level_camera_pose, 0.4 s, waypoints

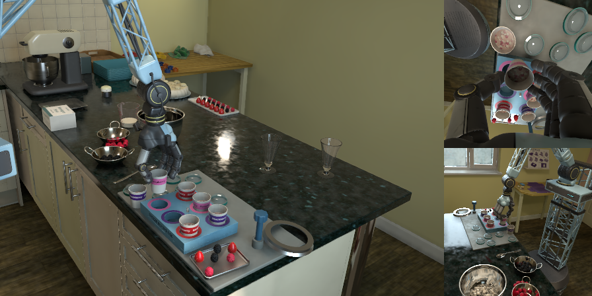R -173 635 1207, 3 100 3, 68 -4 73, 52, tips 0 -37 176, 30 33 178, 0 39 179, -30 33 178. Camera 782, 2 41 91, 100 -5 0
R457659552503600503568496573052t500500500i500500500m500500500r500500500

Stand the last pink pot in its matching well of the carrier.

R459663543503600502568496573038t500501500i500501500m500496500r500501500
